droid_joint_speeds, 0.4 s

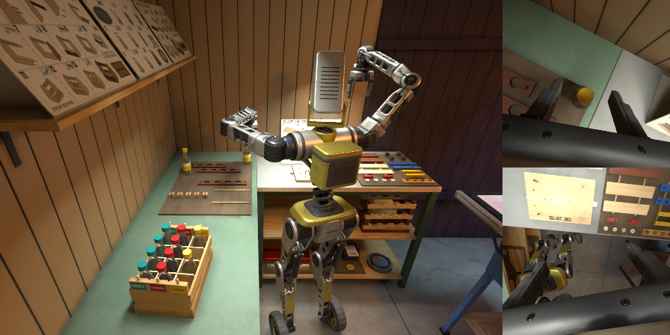R joints 6 137 21 90 -39 111 -164, 300 -355 507, 0 0 -100, 0 -100 0, 110. L joints 95 29 -95 71 -109 63 44, 663 159 219, 56 -4 -82, -7 -100 0, 66. Torso joints 471. Base. Camera -930 645 826, 85 -28 -45, -31 -95 0

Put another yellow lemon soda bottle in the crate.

[0.00, 0.00, 0.00, 0.00, 0.00, 0.00, 0.00, 0.00, 0.00, 0.00, 0.00, 0.00, 0.00, 0.00, 0.00, 0.40, 0.000, 0.000, 0.000, -0.048]
